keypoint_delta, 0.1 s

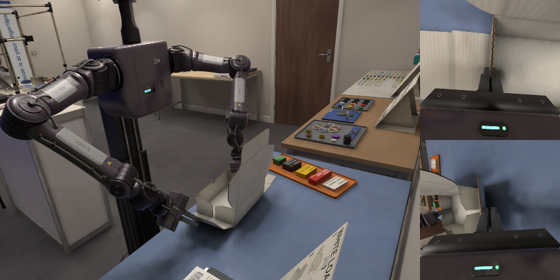R -91 586 746, 62 72 31, -43 65 -63, 5. L 111 645 1053, 18 97 -16, -56 -3 -83, 3. Base. Camera 675, -3 38 93, 100 7 0

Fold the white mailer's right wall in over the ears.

R509488514509489511495511490 L497505498505502509500500502
